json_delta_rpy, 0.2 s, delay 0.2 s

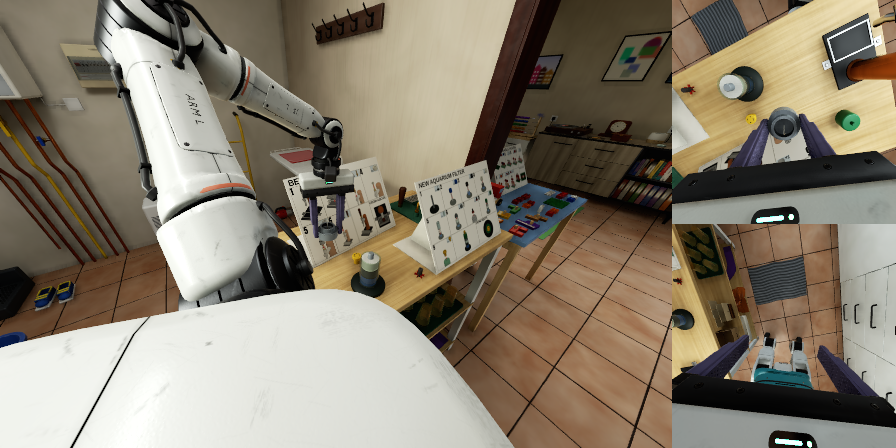R 371 41 374, 0 0 -100, 0 -100 0, 128. L 190 600 171, 0 0 -100, -100 -6 0, 56. Base. Head 77 32. Camera 91 87 523, 20 82 -53, 97 -23 0

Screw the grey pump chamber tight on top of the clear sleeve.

{"left": {"position": {"x": 36.3, "y": -23.5, "z": -1.6}, "rotation": {"roll": 0.0, "pitch": -0.1, "yaw": 7.9}, "grip": 0.36}}
